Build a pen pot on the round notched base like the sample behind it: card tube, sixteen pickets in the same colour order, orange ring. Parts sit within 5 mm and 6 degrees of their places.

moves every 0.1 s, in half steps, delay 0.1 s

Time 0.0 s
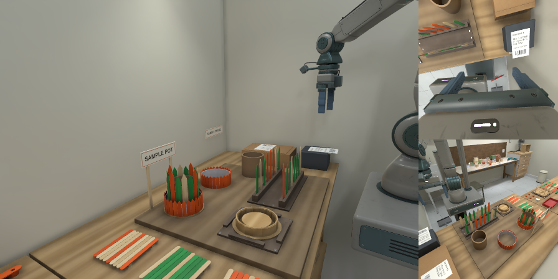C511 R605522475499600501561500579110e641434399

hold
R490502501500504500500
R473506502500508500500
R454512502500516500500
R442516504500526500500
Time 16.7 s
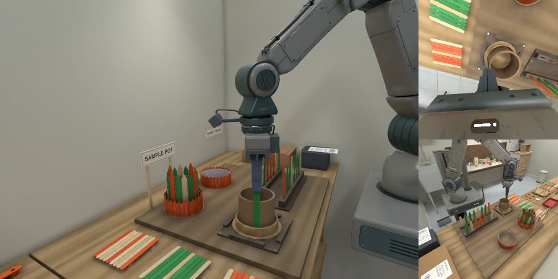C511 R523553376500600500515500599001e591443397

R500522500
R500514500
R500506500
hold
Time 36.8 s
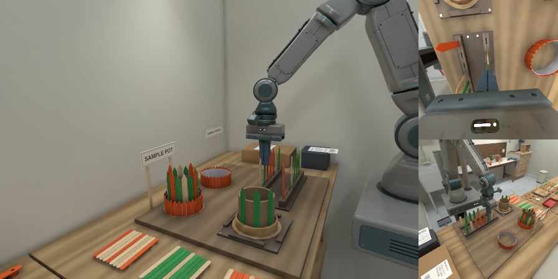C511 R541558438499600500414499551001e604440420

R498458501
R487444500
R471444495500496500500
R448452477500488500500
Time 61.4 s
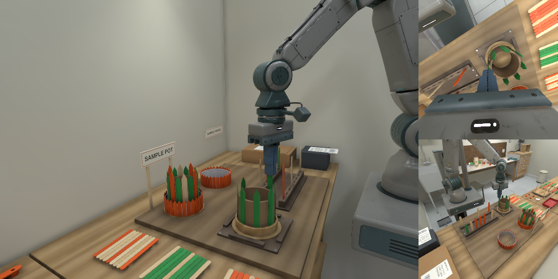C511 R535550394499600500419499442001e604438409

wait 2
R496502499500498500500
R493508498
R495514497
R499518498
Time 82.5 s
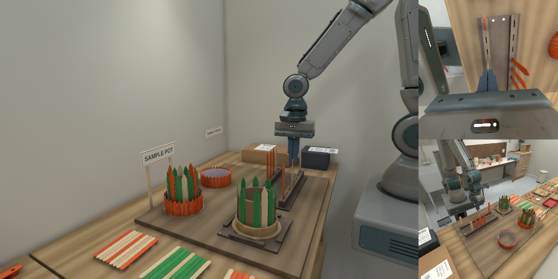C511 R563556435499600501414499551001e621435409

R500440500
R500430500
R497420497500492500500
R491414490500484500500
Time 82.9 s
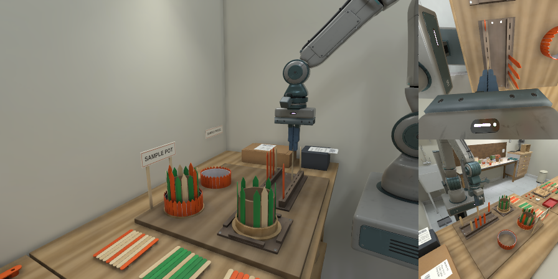C511 R563542435499600501414498551001e630434401

R472422473500480500500
R452438455499478498500
R436460439499476498500
R429480430498476501500
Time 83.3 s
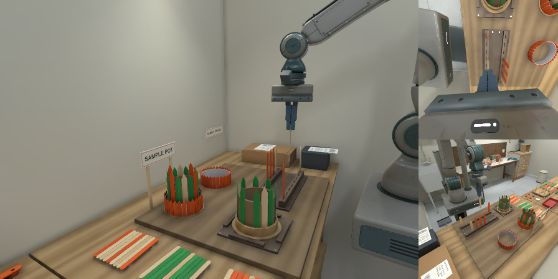C511 R555527428499600501407499537001e631434399

R428488427498476501500
R428490427500476500500
R426490427500478500500
R425488425500478500500
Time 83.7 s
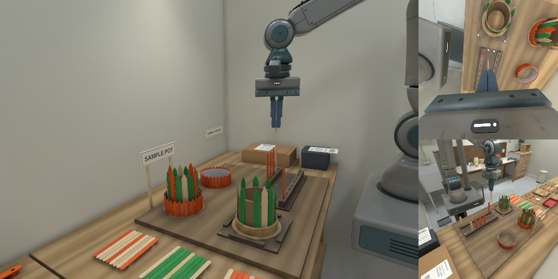C511 R540524412499600501402499520001e621434405

R426488427500476500500
R428490427498476501500
R428490427498478501500
R429496428500476500500
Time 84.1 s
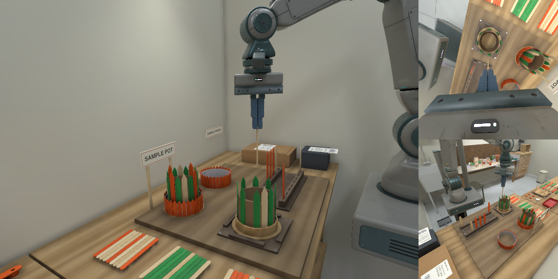C511 R524522396500600500400500503001e606438410

R438524438501476502500
R452556450499476503500
R479582473498478501500e446526515
R498592492500480500500
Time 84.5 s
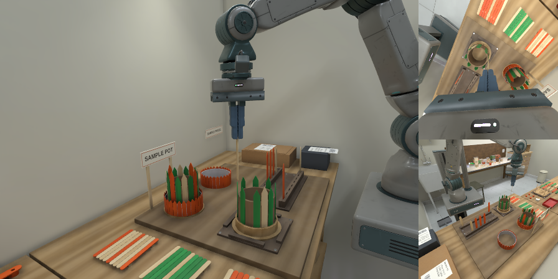C511 R512529384499600500401499485001e591444412

R507584502500486500500
R507564502499492503500
R505542503
R503524503
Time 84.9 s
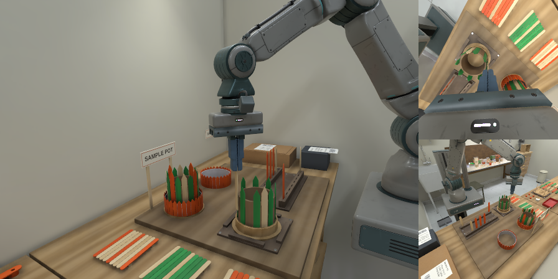C511 R513545384499600500403499476001e586447414

R503512501500500500500
hold
hold
hold
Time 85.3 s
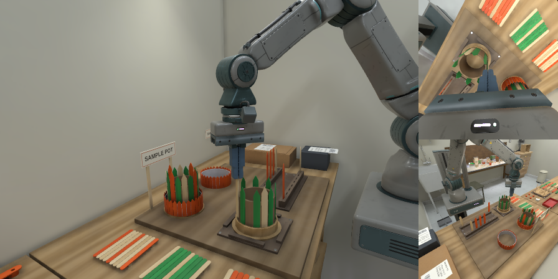C511 R513548384499600500403499476001e586447414

hold
R503504501
R507510502
R507514502
R503518501
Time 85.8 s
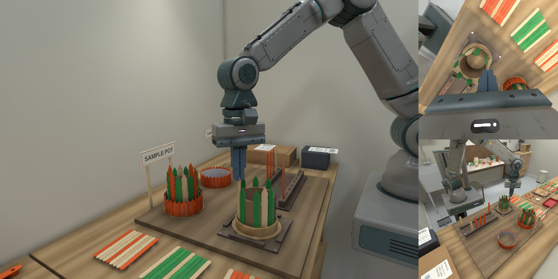C511 R514550384499600500403499476001e586447414

R500522500
R500526500
R500520500
R500514500
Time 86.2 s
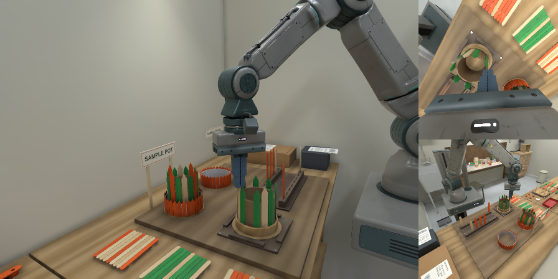C511 R514554384499600500403499476001e583449414

R500508500
hold
hold
R500500500500500500517
hold
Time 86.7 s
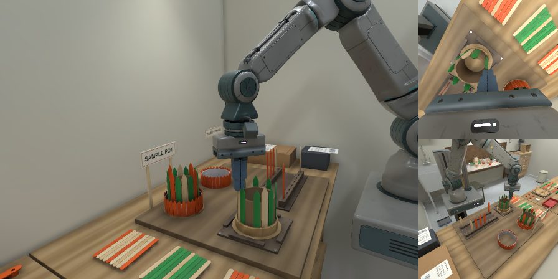C511 R514555384499600500403499476001e583449414

hold
hold
hold
hold
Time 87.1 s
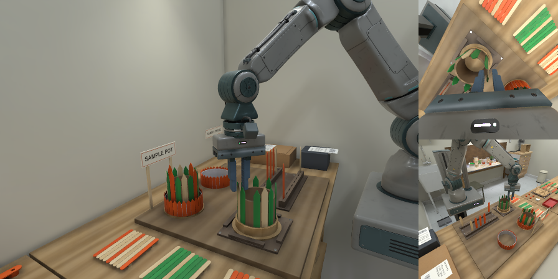C511 R514555384499600500403499476018e583449414

R500478500
R504458505
R526458529500506500500
R548470558500514500500
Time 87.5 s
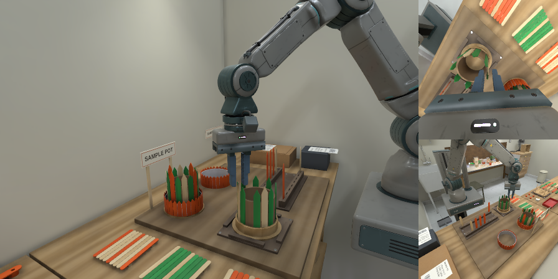C511 R515550385499600500403499476018e588446414

R562482577500520500500
R566488582500522500500
R569492583499522498500
R569494583499524498500
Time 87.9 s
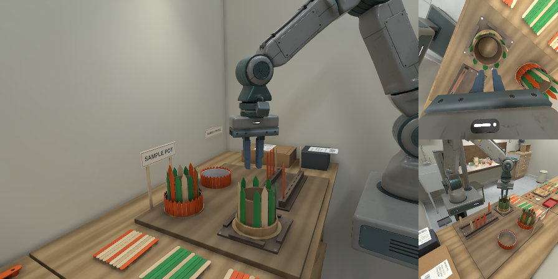C511 R528546401499600500400499491018e604439415

R569494583502524499500
R569494583502524499500
R569492583500524500500
R569492585500524500500
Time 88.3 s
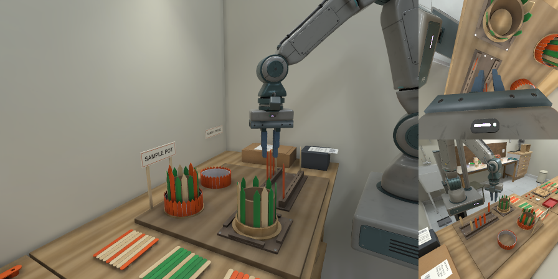C511 R543545419499600500400499509018e617435410

R569492583501522497500
R569494583501522497500
R567494584500524500500
R567494584500524500500
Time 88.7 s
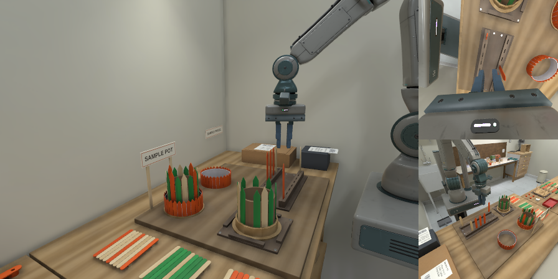C511 R558543437499600501403499526018e625434406

R567496584500522500500
R567506584500522500500
R566522580502524499500
R559538571501522497500
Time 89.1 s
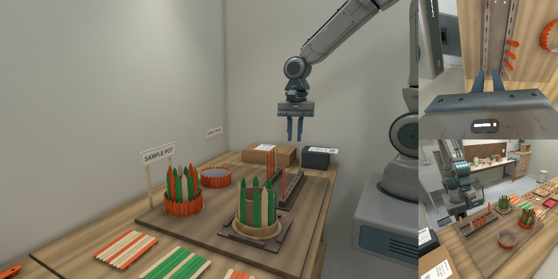C511 R572544455498600500409498542018e627434408

R541548550499516498500
R524552528500510500500
R510542511
R501528504
